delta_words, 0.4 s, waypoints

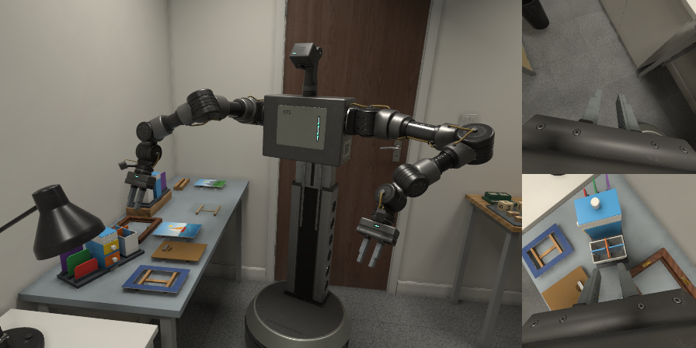R -464 468 1160, -21 90 -38, -87 1 50, 30. L 329 512 878, -39 82 -42, -73 0 69, 26. Base. Camera 1397, 1 28 96, 100 -3 0

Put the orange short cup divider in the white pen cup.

R right 15 up 29 away 27 tipaway 0 open 69 L right 0 B500500500
